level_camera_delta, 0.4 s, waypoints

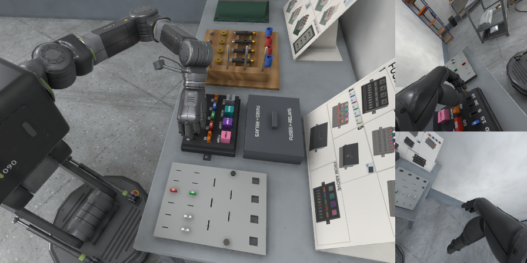R -283 333 27, 0 100 0, 90 0 -43, 96, tips 15 -12 123, 21 106 124, 4 106 125, -13 107 122, -28 104 102. L -62 586 430, 0 100 -7, 17 7 98, 1, tips 15 -39 124, 24 -56 125, 7 -54 125, -10 -41 58, -22 -41 53. Base. Camera 655, -5 81 59, 100 6 0

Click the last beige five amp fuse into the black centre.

R500500500500500500500 L517512544501500501499t501489497i499505498m499505498r500499498l500499498 B500500500
